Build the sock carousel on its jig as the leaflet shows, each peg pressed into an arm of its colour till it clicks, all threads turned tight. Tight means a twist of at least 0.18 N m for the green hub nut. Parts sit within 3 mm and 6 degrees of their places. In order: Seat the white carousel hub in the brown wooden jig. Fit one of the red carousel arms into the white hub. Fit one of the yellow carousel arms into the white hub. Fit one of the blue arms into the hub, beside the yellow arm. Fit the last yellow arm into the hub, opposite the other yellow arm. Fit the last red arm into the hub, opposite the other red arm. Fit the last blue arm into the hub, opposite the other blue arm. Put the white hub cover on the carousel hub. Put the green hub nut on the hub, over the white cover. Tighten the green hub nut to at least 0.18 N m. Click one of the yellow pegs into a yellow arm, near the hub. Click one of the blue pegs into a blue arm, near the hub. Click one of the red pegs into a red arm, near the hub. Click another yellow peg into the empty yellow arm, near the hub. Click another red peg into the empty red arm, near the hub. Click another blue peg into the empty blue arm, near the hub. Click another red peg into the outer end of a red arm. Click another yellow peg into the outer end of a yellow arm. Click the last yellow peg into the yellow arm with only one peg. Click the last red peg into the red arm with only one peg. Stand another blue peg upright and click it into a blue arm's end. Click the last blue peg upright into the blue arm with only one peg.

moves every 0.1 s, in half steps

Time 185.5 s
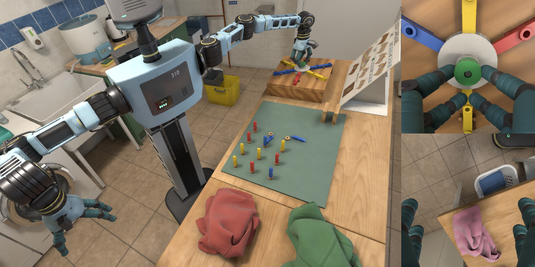C543 R400631314500600500581500559112t519434631i519566631m481566631r481434631e344599361 L612664538500600500411499454026t518520631i519479631m481492627r481508628e537599526

Lt500504500i500496500m500496500r500504500
L498500501t500507500i500493500m500488502r500512502
Lt500505500i500495500m500486503r500514503
Lt500502500i500498500m500488503r500512503
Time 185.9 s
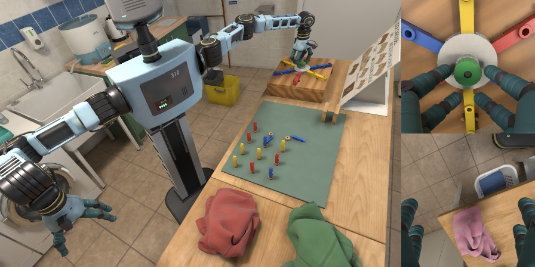C543 R400631314500600500581500559112t519434631i519566631m481566631r481434631e344599361 L612664538500600500410500456038t518527631i519473631m481482629r481518629e537599526

Li500501500m500492502r500508502
L497498499500486500500m500495501r500505501
L492498497500462500500
L488498492500426500500
